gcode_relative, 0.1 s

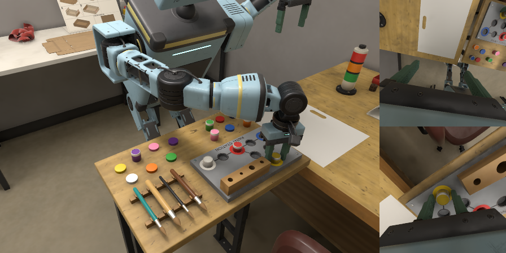R 619 2 31, 0 -2 -100, -34 -94 2, 40. L 367 285 316, 0 0 -100, 0 -100 0, 110. Base. Camera 990 -564 610, -67 45 -59, 56 83 0

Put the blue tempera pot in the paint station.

T1 G91 G1 X-0.5 Y-0.1 Z7.1
